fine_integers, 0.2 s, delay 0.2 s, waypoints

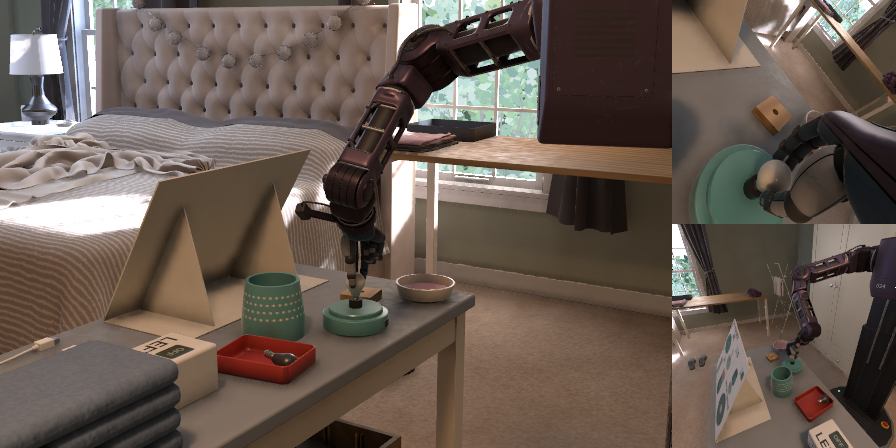R 449 -223 89, 0 0 -100, 10 -99 0, 26, tips 13 20 104, 20 59 105, 5 58 105, -8 36 47, -18 35 42. Base. Camera -31 1165 516, 34 -91 -22, -94 -35 -1
44851,-22295,8896,31367,1615,56,2602,1279,1960,10416,1956,5860,10504,471,5785,10481,-825,3570,4672,-1846,3505,4246,0,0,0

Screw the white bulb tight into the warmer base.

44915,-22231,8687,31374,1228,-10,3003,1268,1643,10420,1957,6147,10554,473,6075,10470,-836,3495,4742,-1822,3506,4237,5,6,-1
